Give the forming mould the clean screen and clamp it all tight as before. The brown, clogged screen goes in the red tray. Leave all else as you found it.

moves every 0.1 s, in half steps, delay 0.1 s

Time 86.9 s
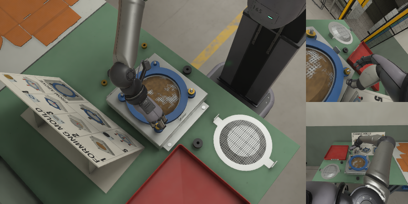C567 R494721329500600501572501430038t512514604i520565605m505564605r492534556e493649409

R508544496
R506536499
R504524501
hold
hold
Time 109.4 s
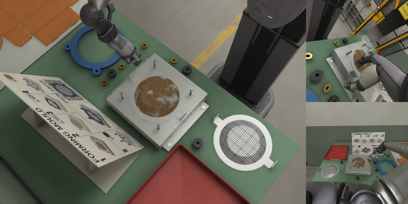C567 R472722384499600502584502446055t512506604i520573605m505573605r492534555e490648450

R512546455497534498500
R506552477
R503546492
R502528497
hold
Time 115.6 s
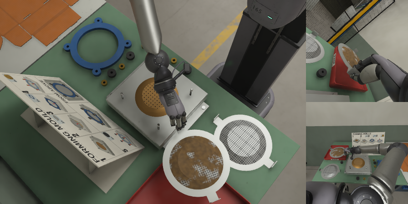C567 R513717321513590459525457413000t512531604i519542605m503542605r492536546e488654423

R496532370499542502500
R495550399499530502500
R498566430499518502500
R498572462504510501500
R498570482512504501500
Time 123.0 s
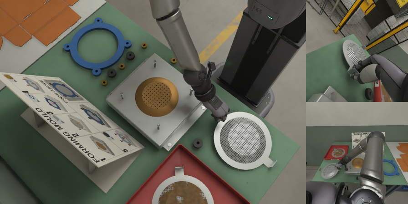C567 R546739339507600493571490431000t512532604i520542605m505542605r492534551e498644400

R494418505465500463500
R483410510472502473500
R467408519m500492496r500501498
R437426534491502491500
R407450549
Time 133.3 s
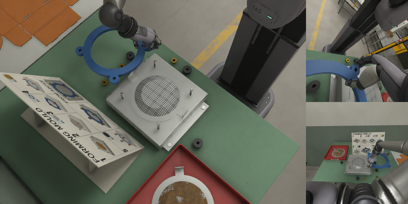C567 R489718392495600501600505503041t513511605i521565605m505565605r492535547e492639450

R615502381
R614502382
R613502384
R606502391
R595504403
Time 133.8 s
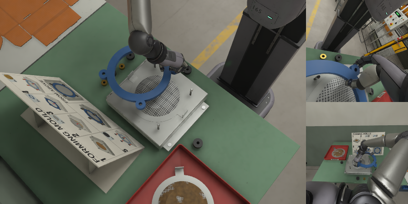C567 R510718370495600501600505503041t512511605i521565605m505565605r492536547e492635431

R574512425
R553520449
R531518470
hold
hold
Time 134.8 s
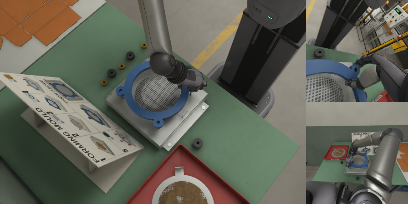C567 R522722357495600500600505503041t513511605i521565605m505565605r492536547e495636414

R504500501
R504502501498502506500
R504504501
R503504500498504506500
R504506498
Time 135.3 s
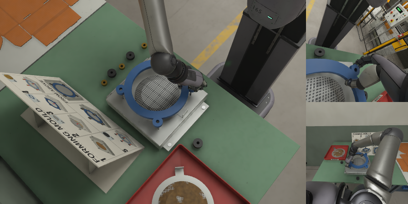C567 R522723358493600499600507502041t514511605i521565605m505565605r492536547e495636414

R504506498
R504506501
R503504500
R503506500
R503506500
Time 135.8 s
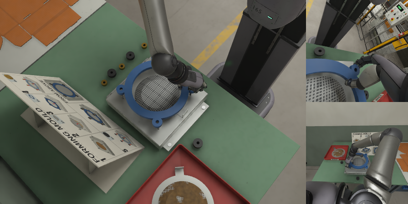C567 R522725357492600499600508501041t514511605i521565605m505565605r492536547e495636414

R503508500
R503506500
hold
hold
hold
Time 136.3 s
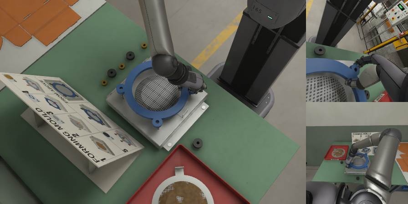C567 R522726357491600499600509501041t514512605i521565605m505565605r492536547e495637413

Rt502538487i497481496
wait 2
R503496500
R503492500
R503492500500498500500
R503494500500496500500
R503496500499492502500
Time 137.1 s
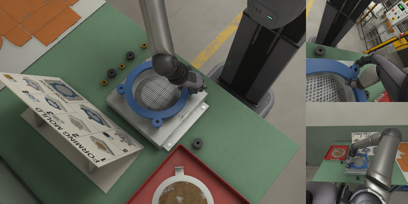C567 R522725357492600499600509501041t513512605i520566605m505566605r492536547e495636413

R503498500500492503500
R501498498500490503500
R502498497500490503500
R502496497500490500500
R503496500499490502500
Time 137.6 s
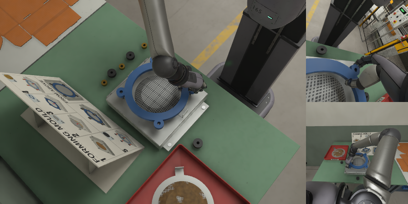C567 R522725357492600499599508507042t514512605i520566605m505566605r492536547e495637413

R503496500499490502500
R503498500500490503500t500537486
R503500500
R503504500500496503500
R503506500500504503500
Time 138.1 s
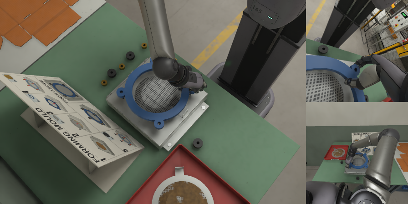C567 R522726357492600498599508512041t516512605i520566605m505565605r492536547e495637412

R502506501500510503500t498537487m500483495
R502504501500510503500
hold
hold
hold
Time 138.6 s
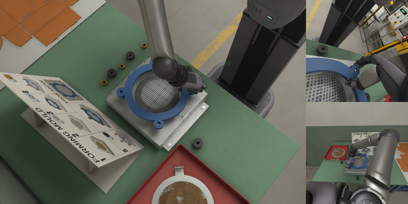C567 R522727357492600499599508507041t514512604i520566605m504565605r492536547e495638412

hold
R503498500500496500500
R503498500500494497500t499537487m501482495
R503500500500500497500
R503500500500506497500
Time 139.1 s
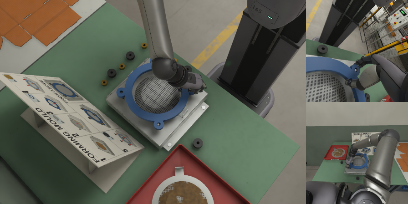C567 R522727357493600499599507508041t514512604i520566605m505566605r492536547e495638412

R503502500501502498500
R504500498500496500500
R504500498
R506500499499498504500
hold
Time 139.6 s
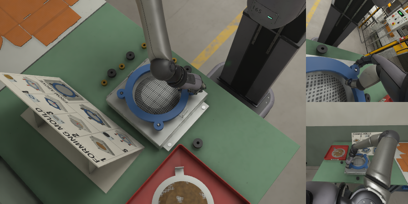C567 R522728357495600499600505508042t514512604i520566605m505566606r492536547e494639412

R504498501
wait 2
R504500501499500502500
R504506501
R503510500
R502512501
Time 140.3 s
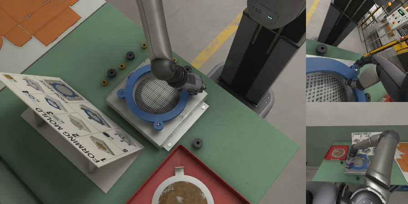C567 R522728357494600498600506506042t513512604i520566605m505566606r492536547e494639412

R500512500t498537487
R500512500
R503512500
R503512500
R503514500
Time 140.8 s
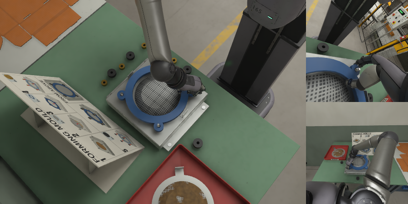C567 R522731357494600498600506506041t513512604i520566605m505566606r492536547e494641411

R503512500
R503508500
hold
hold
hold
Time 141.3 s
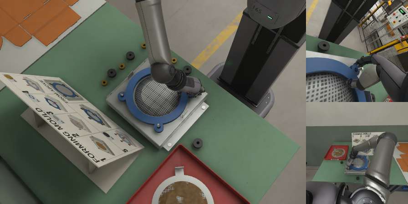C567 R522734358494600498600506506041t513512604i520566605m505566606r492536547e494643411

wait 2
R504498498
hold
R504496498
R504496498
R504496498499498502500
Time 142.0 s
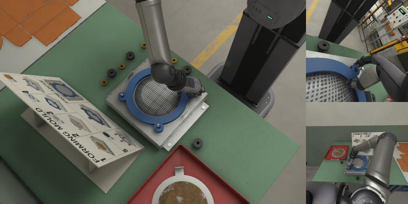C567 R522734357494600498600506506042t513512604i520566605m505566606r492536547e494643410

hold
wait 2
R503498500500498500500t497520496i499490499m500491498
R503498500500496500500t499500500i500499500m500499500
Rt500499500i500501500m500501500
R503496500502494501500t500498500i500503500m500503500
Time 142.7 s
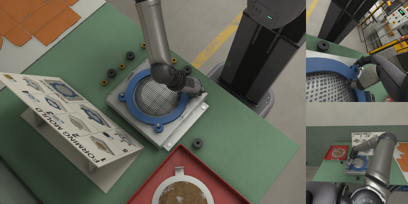C567 R522734357495600498600505507043t513511605i520566605m505566606r492536547e494643411

R503486500t500498499i500504500m500504500
R503474500t499494499i500506500m500506500r500499502
R503458500t499496500i500503500m500503500r500499504
R502446504t499500500i500499500m500500499r500500505
R499432512500510500500i500498500r500499505
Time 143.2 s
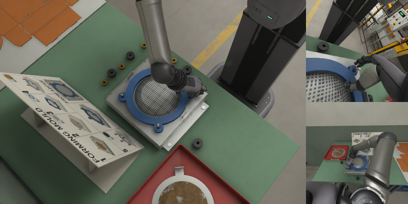C567 R522731357495600498599505509055t513505604i520572605m505572606r492535548e494642411

R496426527500522500500t500503500m500499500r500499505
R488436552500534497500t500502500e490462595
R482454578500544497500e488472621
R478478597500550497500r500500501
R478498604500552497500t500501500
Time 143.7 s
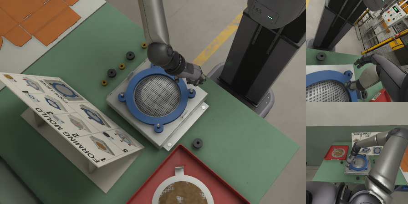C567 R520719363495600499600505495051t513507604i520570605m505571605r492534555e493634424

R479518603501552496500
R480538598501552496500
R482558588501552496500
R487574578501552496500
R488584570501552496500
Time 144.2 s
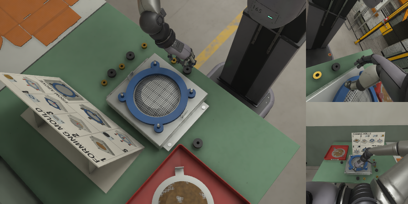C567 R515723383497600499592502461050t513508604i520570605m505571605r492534555e493636449

R490588564501550496500
R490584556501542498500
R491572548501532498500
R494550533
hold
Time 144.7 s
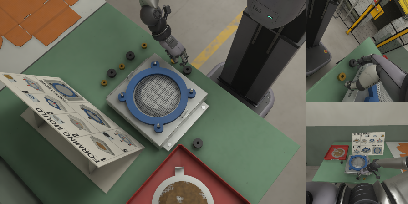C567 R513739395500600500575500434050t513508604i520570605m505571605r492534555e494644461

hold
hold
hold
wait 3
R500500497
hold
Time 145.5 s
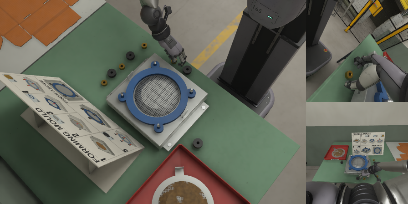C567 R512742398500600500573500432050t513508604i520570605m505571605r492534555e495646463

hold
hold
R500516500t500505500i500496500m500496500
R500530500t500513500i500488500m500488500
R498532499i500488500m500488500
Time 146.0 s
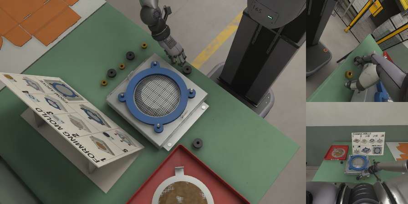C567 R512743398500600500573500432049t513509604i520570605m505570606r492534555e494646462

Rt500511500i500488500m500487500
R501510498t500510500
Rt500508500i500494500m500494500
Rt500503500i500495500m500495500
Rt500500499i499497499m500498499
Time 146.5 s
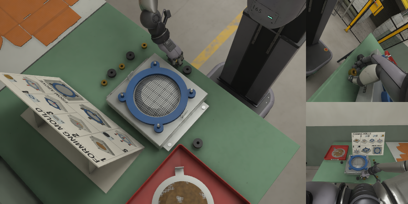C567 R512747398500600500573500432018t513524605i520555606m505554606r492534555e493649461

Rt501506498i499495498m500496498r500500498
R500498500t501513496i499494498m500495497
R500486500t502514496r500500497
R501472498t501514496i499493498m500494498
R500450493r500500498
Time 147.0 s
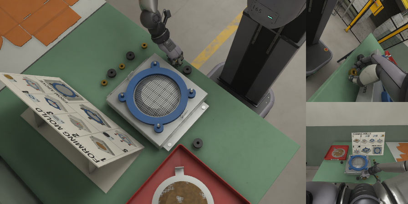C567 R512747398500600500573500432015t513525604i520553605m505552605r492534553e493649461

R499430484r500500498
R494412464m500493497r500500498
R490400442
R485398421500500500500r500500498
R480402403
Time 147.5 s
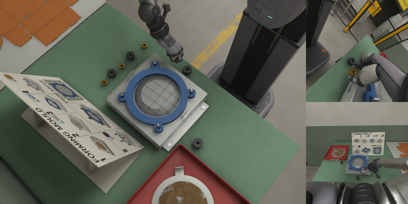C567 R511734393500600500573500432015t513525604i520553605m505552605r492534550e496641462

R476418388
R475436375r500501498
R473458364
R473476357
R473490354
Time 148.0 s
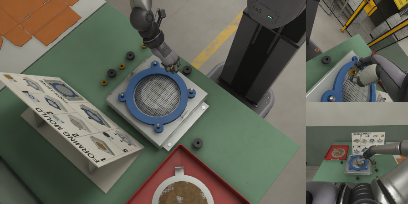C567 R506719373500600501573501431015t513525604i520553605m505552605r492535548e494634447

R473496354t501513496r499501499
R473500354
R473500357
R475506365
R476512381
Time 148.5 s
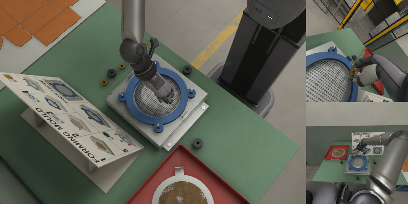C567 R500718345500600501573500432015t513525604i520553605m505552605r491536546e492637422

R483524410
R489532439
R494528467
hold
hold
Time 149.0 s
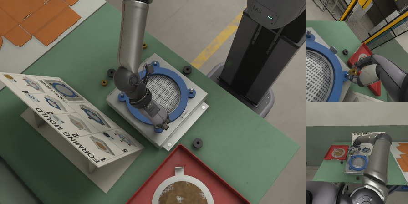C567 R496722328500600501573500432015t513525604i520553605m505552605r491536546e495646406

hold
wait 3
R502498501
R502498504
hold
hold
